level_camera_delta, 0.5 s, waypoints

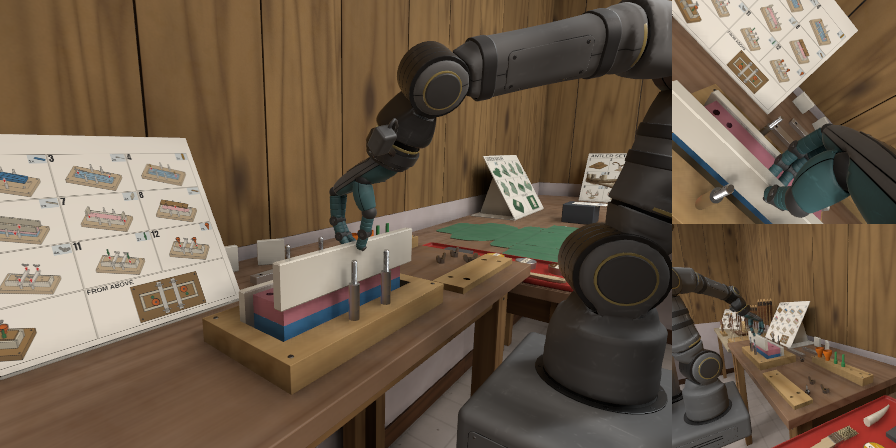R 23 115 497, 2 100 -2, -72 3 70, 7, tips 12 28 104, 20 48 105, 5 48 105. Base. Camera 238, 0 18 98, 100 1 0

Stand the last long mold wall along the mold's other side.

R497535502500500500493t502517494i498490496m499492496 B500500500
